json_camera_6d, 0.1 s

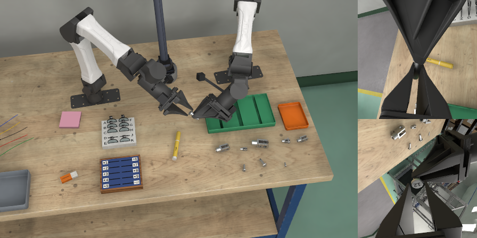R 31 -28 1542, 75 64 14, 65 -70 -30, 25. L 55 -15 1549, -68 70 22, -10 -39 92, 11. Camera 1394, -2 -61 -79
{"right": {"position": [0.031, -0.028, 1.542], "rotation": [0.094, -0.313, 0.945, 0.653, -0.697, -0.296], "gripper": 0.025}, "left": {"position": [0.055, -0.015, 1.549], "rotation": [-0.728, -0.600, -0.331, -0.097, -0.388, 0.916], "gripper": 0.011}}

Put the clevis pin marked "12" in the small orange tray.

{"right": {"position": [0.031, -0.028, 1.542], "rotation": [0.092, -0.314, 0.945, 0.652, -0.698, -0.296], "gripper": 0.034}, "left": {"position": [0.055, -0.014, 1.550], "rotation": [-0.730, -0.598, -0.331, -0.098, -0.389, 0.916], "gripper": 0.001}}
